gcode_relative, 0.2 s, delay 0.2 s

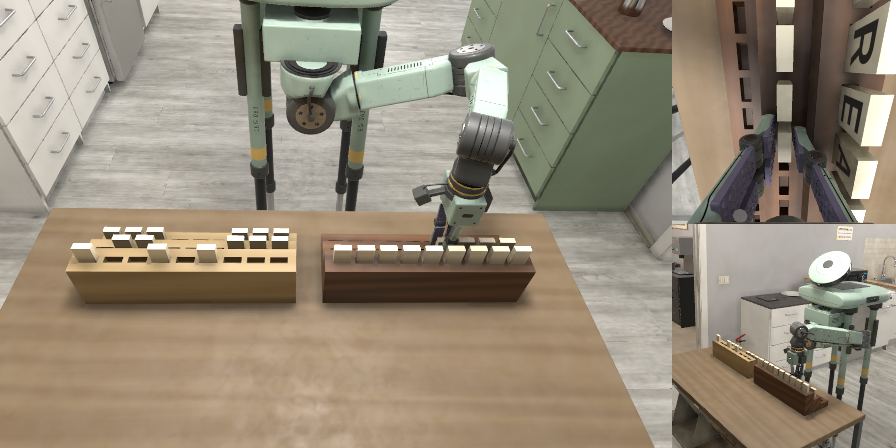R 592 255 92, 0 0 -100, 100 0 0, 18. Base. Camera 1135 -19 742, -67 8 -74, 4 100 7

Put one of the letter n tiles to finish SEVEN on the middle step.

G91 G1 X0.2 Y-3.5 Z22.5 A0.0 B0.0 C0.0 S18.4
